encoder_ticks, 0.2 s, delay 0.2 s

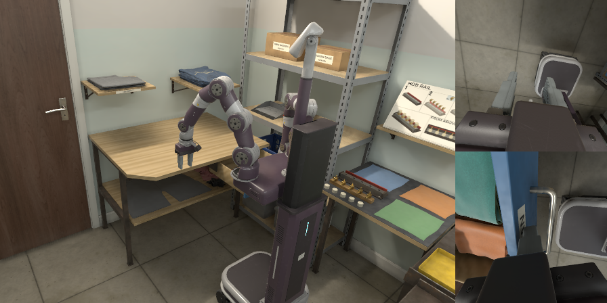R joints 28 -1 84 104 160 22 -109, 267 -265 756, 28 0 -96, -94 -18 -28, 0. L joints 27 16 8 123 2 31 -29, 353 331 950, 4 0 -100, 0 -100 0, 45. Torso joints 676. Base. Camera -908 1113 1744, 69 -58 -43, -62 -78 6
2365,2035,3003,3228,3869,2302,813,0,2353,2233,2136,3450,2075,2396,1718,45,676,0,0,2048

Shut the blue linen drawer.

2325,2068,2985,3178,3867,2297,858,0,2352,2233,2136,3450,2075,2397,1719,45,676,0,0,2048
